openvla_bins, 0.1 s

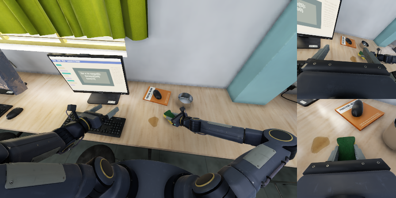R 164 126 835, -48 -11 87, 80 -45 39, 47. L -209 47 569, 46 -44 77, 88 9 -47, 110. Camera 754, 0 -65 -76

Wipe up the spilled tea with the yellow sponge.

126 123 122 128 128 128 106 128 128 128 128 128 128 255
